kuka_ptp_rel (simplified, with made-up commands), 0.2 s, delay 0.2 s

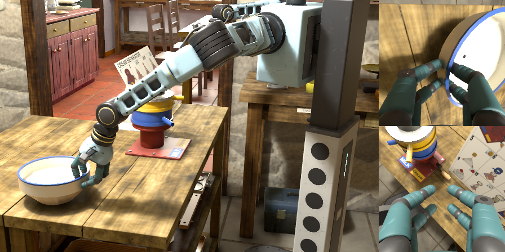R joints 99 54 -99 119 -84 53 -93, 459 -66 265, 21 51 -84, 92 -39 -1, 18, tips 18 -17 131, 19 17 131, -19 17 131, -19 -17 131. L joints 64 103 -101 91 -84 30 1, 352 628 71, 39 11 -92, 88 26 40, 0, tips 19 7 130, 19 -6 130, -19 -6 130, -19 8 131. Torso joints 693. Base. Camera -511 1436 631, 52 -79 -33, -83 -56 2

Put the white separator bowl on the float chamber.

R: PTP_REL {A1 0.00, A2 0.09, A3 0.01, A4 0.06, A5 0.01, A6 -0.01, A7 -0.04}
L: PTP_REL {A1 0.07, A2 0.35, A3 0.45, A4 0.37, A5 -0.24, A6 0.50, A7 0.18}
